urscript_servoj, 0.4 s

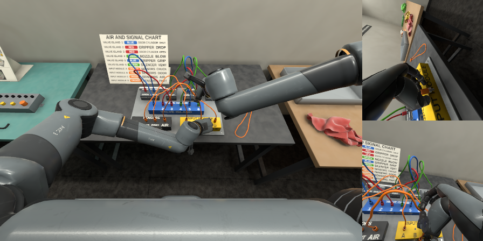R joints 100 64 -118 131 36 -56 143, 531 -67 260, 8 35 -93, 91 -40 -7, 0, tips 17 35 108, 24 50 109, 6 45 64, -14 42 56. L joints 60 28 -104 96 -4 -46 44, 491 -99 74, 57 16 -81, -23 97 3, 25, tips 17 -28 123, 26 -72 125, 6 -66 124, -14 -66 121. Torso joints 774. Base. Head 0 57. Camera 120 0 715, 54 0 -84, 0 -100 0
servoj([1.7392, 1.1101, -2.0639, 2.2829, 0.6279, -0.9690, 2.4971]) # right
rq_move(255) # right
set_thumb([0.017, 0.035, 0.108]) # right
set_index([0.024, 0.050, 0.109]) # right
set_middle([0.006, 0.045, 0.064]) # right
set_ring([-0.014, 0.042, 0.056]) # right
servoj([1.0492, 0.4805, -1.8154, 1.6731, -0.0732, -0.7985, 0.7682]) # left
rq_move(188) # left
set_thumb([0.017, -0.028, 0.123]) # left
set_index([0.026, -0.072, 0.125]) # left
set_middle([0.006, -0.066, 0.124]) # left
set_ring([-0.014, -0.066, 0.121]) # left
set_torso([0.774])
set_base([0.000, 0.000, 0.0000])
set_head([-0.0006, 0.9994])

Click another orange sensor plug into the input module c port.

set_thumb([0.018, 0.043, 0.105]) # right
set_index([0.024, 0.044, 0.105]) # right
set_ring([-0.013, 0.043, 0.056]) # right
servoj([1.0491, 0.4802, -1.8154, 1.6735, -0.0729, -0.7994, 0.7678]) # left
rq_move(214) # left
set_thumb([0.017, -0.032, 0.123]) # left
set_index([0.025, -0.063, 0.124]) # left
set_middle([0.006, -0.061, 0.124]) # left
set_ring([-0.014, -0.061, 0.121]) # left
set_base([0.000, 0.000, -0.0003])
